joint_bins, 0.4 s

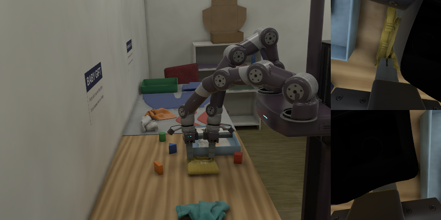R joints -11 12 92 62 50 11 -38, 360 -99 36, 10 17 -98, 1 -99 -17, 2. L joints -38 73 17 47 -7 50 -132, 463 -104 37, -3 14 -99, -8 99 14, 2. Torso joints 750. Base. Camera 527 1400 734, 3 -96 -29, -100 -1 -5

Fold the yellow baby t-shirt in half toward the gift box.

129 129 128 126 128 128 128 0 128 128 128 128 128 128 128 0 128 128 128 128
